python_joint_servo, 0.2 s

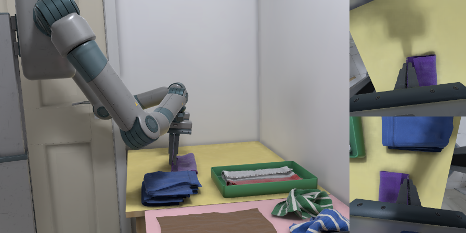R joints 27 13 -48 98 36 -108 -17, 475 -50 818, -11 4 -99, -94 33 12, 4. L joints 27 12 -31 89 25 -113 -78, 548 159 818, -12 4 -99, 94 -33 -13, 4. Torso joints 866. Base. Camera -20 -1510 1267, 33 93 -17, 94 -34 -5
right.servo_j([0.472, 0.221, -0.846, 1.703, 0.626, -1.881, -0.298])
right.gripper.move(0.004)
left.servo_j([0.463, 0.201, -0.538, 1.547, 0.435, -1.966, -1.356])
left.gripper.move(0.004)
torso.move(0.866)
base.move(0.000, 0.000, 0.000)

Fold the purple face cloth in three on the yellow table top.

right.servo_j([0.552, 0.243, -0.868, 1.618, 0.745, -1.849, -0.308])
right.gripper.move(0.000)
left.servo_j([0.539, 0.162, -0.549, 1.421, 0.442, -1.982, -1.375])
left.gripper.move(0.000)
